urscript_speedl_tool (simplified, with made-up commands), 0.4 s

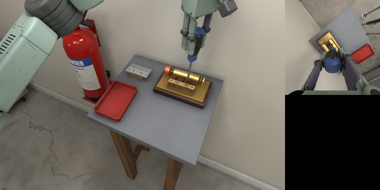R 125 317 427, 0 100 0, -89 0 -45, 31. Base. Camera 547, -4 78 62, 100 5 0

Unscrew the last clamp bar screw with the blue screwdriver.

speedl(in_tool([0.003, 0.000, 0.000, 0.00, 0.00, 2.23]), a=5)
rq_move(209)
set_base([0.000, 0.000, 0.000])
